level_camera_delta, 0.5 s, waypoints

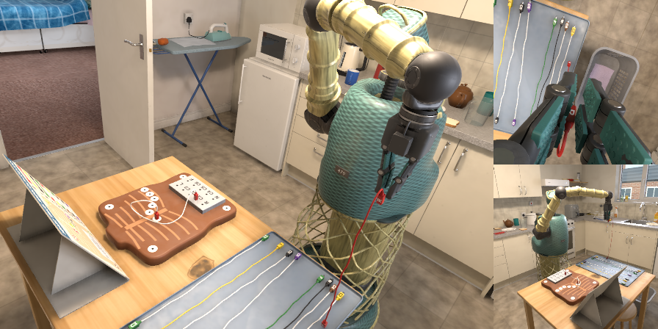R 347 374 603, 3 100 3, 73 0 -68, 11. Base. Camera 846, 6 51 86, 99 -12 0

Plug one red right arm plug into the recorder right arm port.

R504494522496500503489
